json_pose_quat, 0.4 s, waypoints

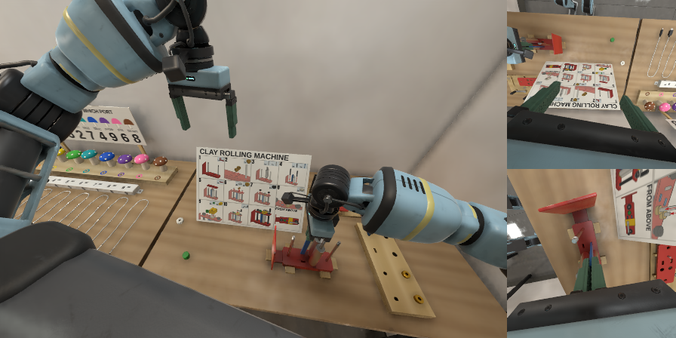R 424 -54 144, -1 0 -100, 98 18 -1, 4. L 440 235 435, 0 0 -100, 0 100 0, 110. Base. Camera 136 26 616, 72 24 -65, 31 -95 0
{"right": {"position": [0.424, -0.054, 0.144], "rotation": [0.001, -0.639, -0.769, 0.004], "gripper": 0.004}, "left": {"position": [0.440, 0.235, 0.435], "rotation": [0.000, 0.000, -1.000, 0.001], "gripper": 0.110}, "base": [0.000, 0.000, 0.000]}

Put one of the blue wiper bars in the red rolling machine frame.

{"right": {"position": [0.424, -0.054, 0.134], "rotation": [-0.003, -0.635, -0.772, 0.004], "gripper": 0.000}, "left": {"rotation": [0.000, 0.000, -1.000, 0.000]}, "base": [-0.001, 0.000, 0.000]}
